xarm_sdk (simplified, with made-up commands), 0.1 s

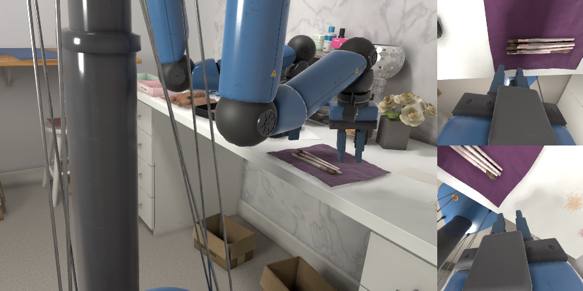R 388 -163 837, 16 1 -99, 74 -67 11, 26. L 406 55 822, 0 0 -100, -22 -98 -1, 26. Base. Camera -302 -709 1126, 50 80 -32, 86 -51 6
right.set_servo_cartesian([387.6, -163.1, 836.6, 173.6, -6.3, 48.4])
right.set_gripper_position(236)
left.set_servo_cartesian([405.6, 55.3, 822.4, -179.7, -0.2, -12.6])
left.set_gripper_position(231)
base.move(0.0, 0.0, 0.0)

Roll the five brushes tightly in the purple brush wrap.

right.set_servo_cartesian([387.6, -154.5, 833.5, 174.1, -5.2, 53.4])
left.set_servo_cartesian([403.3, 55.7, 819.6, -179.7, -0.1, -21.5])
base.move(0.0, -0.2, 0.0)
